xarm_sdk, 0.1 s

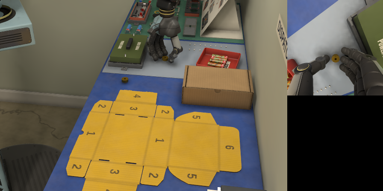R 677 -104 845, 0 0 -100, -39 92 0, 32, tips 0 -29 176, 30 27 178, 0 26 178, -30 26 178. Base. Camera 18 -1348 1610, 34 75 -57, 91 -41 0
arm.set_servo_cartesian([676.6, -104.2, 845.5, -179.8, 0.1, -157.4])
arm.set_gripper_position(177)
arm.move_thumb(0.0, -28.8, 175.7)
arm.move_index(30.3, 26.6, 177.8)
arm.move_middle(0.0, 26.1, 178.0)
arm.move_ring(-30.3, 26.1, 178.0)
base.move(0.0, 0.0, 0.0)

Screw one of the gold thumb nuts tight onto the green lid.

arm.set_servo_cartesian([676.6, -104.1, 843.9, -179.6, 0.1, -157.4])
arm.set_gripper_position(143)
arm.move_thumb(0.0, -24.8, 175.7)
arm.move_index(30.3, 23.1, 177.8)
arm.move_middle(0.0, 22.1, 178.0)
arm.move_ring(-30.3, 22.1, 178.0)
base.move(0.1, 0.0, 0.0)
